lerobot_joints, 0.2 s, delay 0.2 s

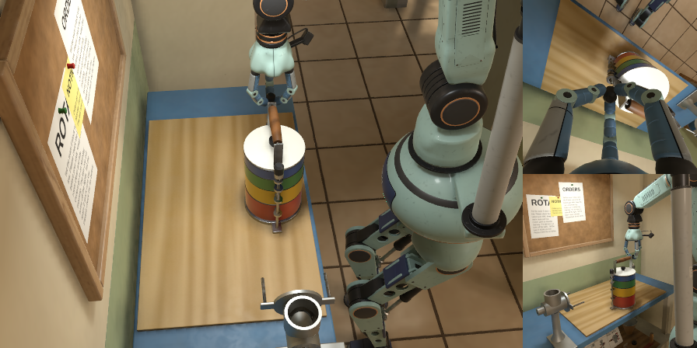R joints -6 -4 113 -1 64 -92, 362 33 265, 0 -1 -100, -15 99 -1, 15, tips 0 -15 146, 13 8 146, -14 8 146. Torso joints 279. Base. Camera 334 947 1095, 3 -64 -76, -100 -5 0
{"j1.pos": -5.8, "j2.pos": -3.9, "j3.pos": 112.7, "j4.pos": -1.4, "j5.pos": 63.8, "j6.pos": -92.4, "grip.pos": 11, "thumb_x.pos": 0.0, "thumb_y.pos": -15.1, "thumb_z.pos": 145.7, "index_x.pos": 13.5, "index_y.pos": 7.8, "index_z.pos": 145.6, "middle_x.pos": -13.6, "middle_y.pos": 7.9, "middle_z.pos": 145.7, "t1.pos": 279.3, "forward.pos": 0.0, "left.pos": 0.0, "turn_left.pos": 0.0}

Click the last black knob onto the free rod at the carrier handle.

{"j1.pos": -5.8, "j2.pos": -2.7, "j3.pos": 114.5, "j4.pos": -0.9, "j5.pos": 60.8, "j6.pos": -92.1, "grip.pos": 0, "thumb_x.pos": 0.0, "thumb_y.pos": -9.8, "thumb_z.pos": 143.5, "index_x.pos": 6.3, "index_y.pos": 3.8, "index_z.pos": 142.5, "middle_x.pos": -5.8, "middle_y.pos": 4.2, "middle_z.pos": 142.3, "t1.pos": 279.2, "forward.pos": -0.1, "left.pos": 0.0, "turn_left.pos": 0.0}
